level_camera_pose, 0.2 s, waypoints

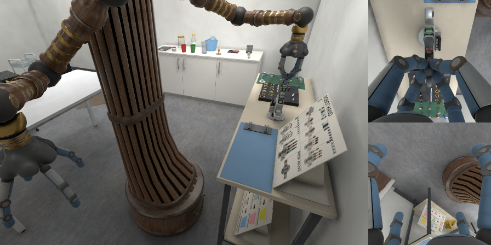R -417 467 359, 0 100 0, 43 0 90, 195, tips 0 -110 179, 109 0 179, 0 109 179, -109 0 179. L 553 394 1016, 0 100 0, -94 0 -34, 14, tips 0 14 178, 17 -1 178, 0 -19 179, -17 0 178. Base. Camera 1448, -2 56 83, 100 3 0
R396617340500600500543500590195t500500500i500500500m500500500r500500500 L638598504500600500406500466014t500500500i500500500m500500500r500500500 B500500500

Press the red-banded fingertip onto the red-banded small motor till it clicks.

L638598504500600500406500466000t500473482i463503471m499542469r539497470
